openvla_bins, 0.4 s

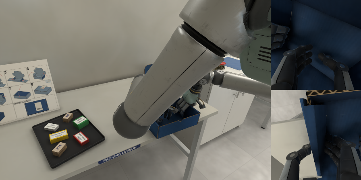R 287 113 939, -11 74 66, -91 20 -37, 27, tips 0 -12 145, 23 34 147, 0 33 147, -23 31 147. L 148 150 886, 24 68 69, -65 64 -40, 15, tips 0 15 142, 23 -18 147, 0 -18 147, -23 -18 146. Base. Camera 577, 2 -88 -48

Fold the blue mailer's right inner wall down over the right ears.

128 127 128 120 121 140 41 128 131 126 128 128 128 128 128 128 128 128 127 128 128 128 128 128 128 104 128 128 128 128 128 128 128 128 128 128 128 128 128 128 128
